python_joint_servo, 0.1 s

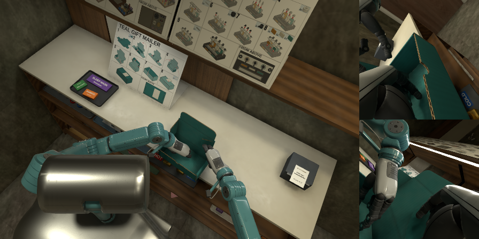R joints 33 41 -48 106 64 -18 -24, 513 -74 907, 44 44 -78, 42 66 62, 32, tips 15 14 125, 16 78 126, 6 43 74. L joints 38 19 -47 95 43 -64 -35, 488 32 818, 25 6 -97, -24 97 0, 30, tips 15 -16 124, 15 -77 125, 6 -44 74. Torso joints 312. Base. Camera 17 -193 1945, 47 25 -85, 53 -84 5
right.servo_j([0.575, 0.720, -0.835, 1.843, 1.117, -0.309, -0.426])
right.gripper.move(0.032)
right.move_thumb(0.015, 0.014, 0.125)
right.move_index(0.016, 0.078, 0.126)
right.move_middle(0.006, 0.043, 0.074)
left.servo_j([0.669, 0.331, -0.825, 1.654, 0.752, -1.111, -0.606])
left.gripper.move(0.030)
left.move_thumb(0.015, -0.016, 0.124)
left.move_index(0.015, -0.077, 0.125)
left.move_middle(0.006, -0.044, 0.074)
torso.move(0.312)
base.move(0.000, 0.000, 0.000)

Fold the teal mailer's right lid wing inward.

right.servo_j([0.611, 0.703, -0.858, 1.801, 1.150, -0.303, -0.452])
right.gripper.move(0.033)
right.move_thumb(0.015, 0.013, 0.125)
right.move_index(0.016, 0.081, 0.126)
left.servo_j([0.658, 0.328, -0.828, 1.614, 0.765, -1.079, -0.633])
left.gripper.move(0.015)
left.move_thumb(0.018, -0.022, 0.124)
left.move_index(0.015, -0.082, 0.125)
left.move_middle(0.007, -0.044, 0.074)
